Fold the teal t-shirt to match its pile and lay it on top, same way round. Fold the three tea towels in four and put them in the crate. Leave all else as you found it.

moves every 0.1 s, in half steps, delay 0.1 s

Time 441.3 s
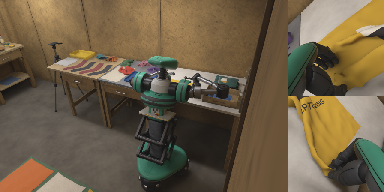C532 R610781711496599487533513593000t514536626i522550626m501551627r487547622l473549609e646727619 L550782764500600499460499408047t515484624i521422625m504422626r488422622l472420609e458761742

L499500499m500505500
Li500504500m500505500r500505500l500504500
Lt500496500i500504500m500505500r500505500l500504500
Lt500496500i500504500m500505500r500505500l500504500
Li500504500m500505500r500505500l501505500
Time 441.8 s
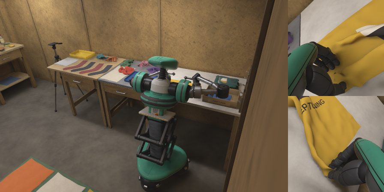C532 R610781711496599487533513593000t514536626i522550626m501551627r487547622l473549609e646727619 L550782764500600499460499408033t515478624i521429625m504430626r488429622l472426609e458761742

Lt500496500i500504500m500505500r500505500l501505500
Lt500496500i500504500m500505500r500505500l500505500
Lt500496500i500504500m500506500r500505500l500505500
Lt500496500i500504500m500506500r500505500l500505500
Lt500496500i500504500m500506500r500505500l500506500
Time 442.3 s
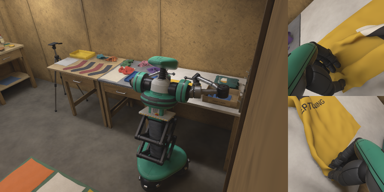C532 R610781711496599487533513593000t514536626i522550626m501551627r487547622l473549609e646727619 L550782764500600499460499408021t515473624i521435625m504439626r488437622l472433609e458761742

Lt500496500i500504500m500506500r500505500l500506500
Lt500496500i500504500m500506500r500505500l500506500
Lt500495500i500504500m500506500r500505500l500506500
Lt500495500i500504500m500506499r500505500l500506500
Lt499495500i500504500m500506499r500505500l500506500
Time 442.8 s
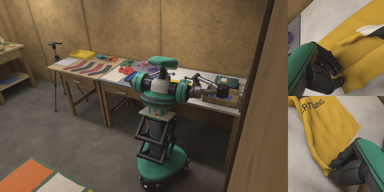C532 R610781711496599487533513593000t514536626i522550626m501551627r487547622l473549609e646727619 L550782764500600499460499408007t516466625i521441625m504448626r488445622l472443610e458761742

Lt499495500i500505500m500506500r500506500l500506500
Lt499494500i500505500r500506500l501506500
Lt500494500i500505500r500505500
Lt500493500i500505500
Lt500491499i500505500
